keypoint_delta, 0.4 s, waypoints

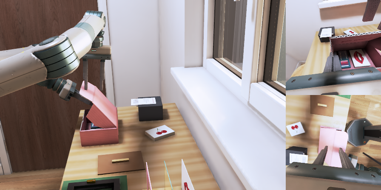R -214 379 1140, -11 99 -1, -99 -11 -9, 48. L -229 501 1246, 81 58 8, 12 -2 -99, 2. Base. Camera 1352, -2 35 94, 100 5 0

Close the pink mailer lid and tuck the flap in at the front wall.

R491529498505501501496500500 L502498500497503505498503496 B500500500
